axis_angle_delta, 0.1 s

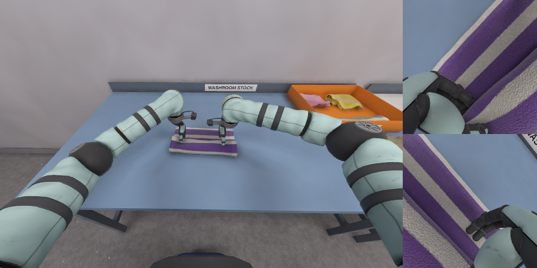R 591 -94 839, -31 1 -95, 95 -3 -31, 61, tips 13 2 104, 18 75 105, 3 76 105. L 594 89 830, -53 1 -85, -85 2 53, 15, tips 13 -24 104, 18 -51 105, 3 -52 105. Base. Head 0 34. Camera 192 0 1296, 69 0 -73, 0 -100 0

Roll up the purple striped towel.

right position: -0.1 0.0 0.8; rotation: -0.07 -1.00 0.00 7.5; thumb: 0.0 0.1 0.0; index: 0.0 0.0 0.0; middle: 0.0 0.0 0.0
left position: 0.0 0.0 0.0; gripper: 1.2; thumb: -0.1 -0.1 0.0; index: 0.0 0.0 0.0; middle: 0.0 0.0 0.0
base: 0.0 0.0 0.0
head: 0.0 -0.1
